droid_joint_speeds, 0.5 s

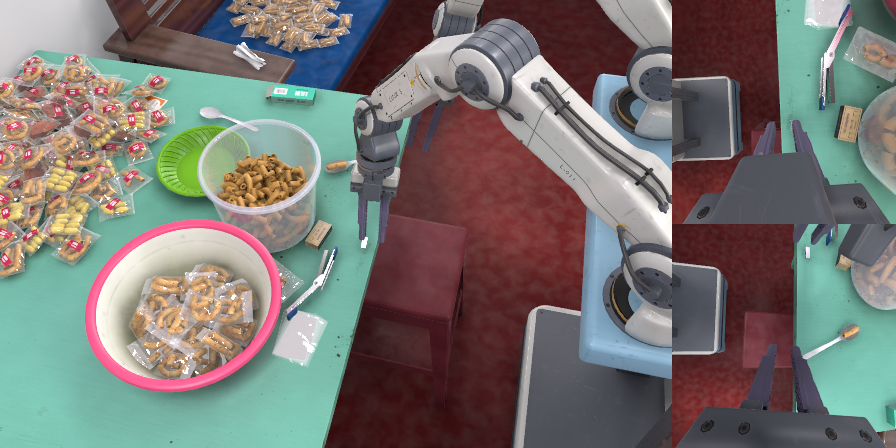R joints 18 43 122 62 26 15, 661 -211 823, 16 36 -92, 99 -7 14, 21. L joints -31 60 84 -20 48 139, 707 3 790, -2 31 -95, 100 5 0, 24. Torso joints 704. Camera 534 737 1825, 19 -57 -80, -97 -25 -5

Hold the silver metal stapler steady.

[0.00, 0.00, 0.00, 0.00, 0.00, 0.00, 0.74, 0.02, 0.12, -0.16, 0.00, 0.03, -0.06, 0.70, 0.000]
